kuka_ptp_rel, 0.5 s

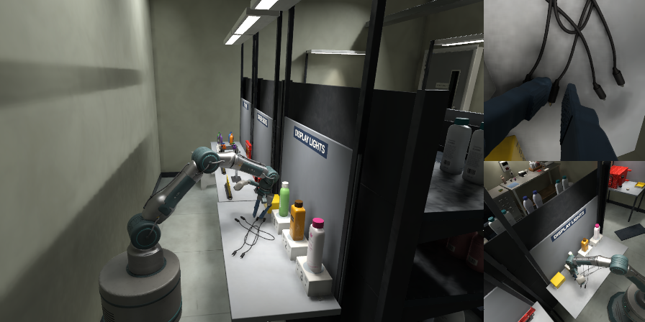R joints 20 40 75 11 75 -50, 612 -170 36, -11 23 -97, -42 87 26, 19. Torso joints 55. Base. Camera -543 -1043 776, 73 62 -29, 65 -76 2

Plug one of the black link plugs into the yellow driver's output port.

PTP_REL {A1 0.08, A2 2.07, A3 1.10, A4 1.15, A5 -1.96, A6 -1.07}
GRIP(15.5)
SET_base({forward -0.1, left -0.1, turn_left -0.04})
